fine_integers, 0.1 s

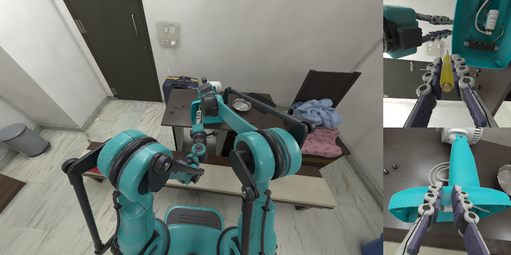R 769 -22 213, 72 -5 -70, -4 -100 2, 17. L 605 12 216, 100 4 -8, -6 -35 -93, 14. Camera 50 7 766, 64 6 -77, 9 -100 0
76898,-2164,21303,28589,-410,12075,1706,60530,1161,21618,-15517,10281,-13923,1435

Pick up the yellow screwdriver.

76934,-2134,21014,28668,-461,11996,1714,60851,882,20855,-13337,12036,-11577,0
